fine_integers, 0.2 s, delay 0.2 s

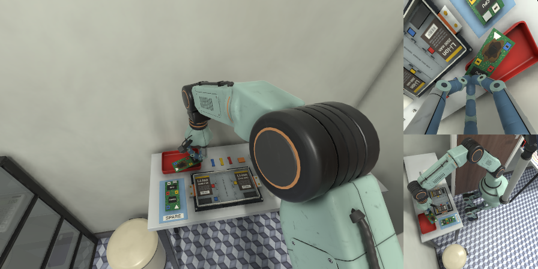R 514 261 865, -1 -1 -100, 85 53 -1, 1, tips 0 -8 147, 7 5 147, -8 4 147. Base. Camera 69 216 1390, 73 6 -68, 8 -100 0
51363,26124,86451,-15254,-27439,145,56,0,-761,14700,722,450,14722,-751,445,14674,0,0,0

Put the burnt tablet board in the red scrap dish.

52995,30239,86651,-18970,-25090,88,0,0,240,14100,-578,-349,13822,449,-254,13874,-10,-17,0
